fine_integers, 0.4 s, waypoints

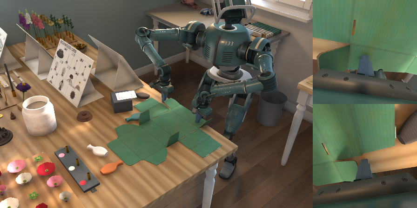R 385 -192 12, 0 0 -100, -21 -98 0, 0. L 435 76 15, -4 -17 -98, -21 -96 18, 0. Base. Camera 1689 745 1109, -65 -50 -57, -61 79 0
38507,-19219,1202,-31227,3363,-25,0,43486,7599,1500,29475,-3157,-249,0,0,0,0

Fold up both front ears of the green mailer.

38212,-17998,1307,-31176,3492,-23,0,43493,7595,732,29461,-3154,-317,0,12,9,4
